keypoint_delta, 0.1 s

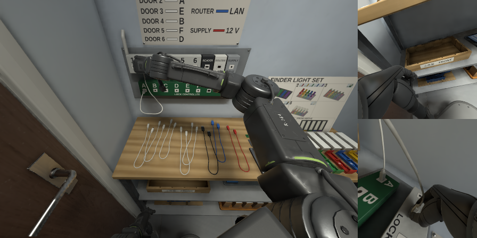R -150 174 572, 1 21 98, -100 0 1, 3, tips 13 29 104, 13 51 105, 6 38 53, -9 36 47, -18 35 43. L -103 664 102, 39 92 -8, 28 -20 -94, 81, tips 13 10 103, 18 -89 104, 3 -90 105, -11 -90 102, -24 -88 86. Base. Head -24 40. Camera 1325, 0 64 76, 100 0 0

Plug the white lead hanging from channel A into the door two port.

R499498496506501500497501500t500498500i500502500m500500500r500500500l500500500 L500500500 B500500500 E500500
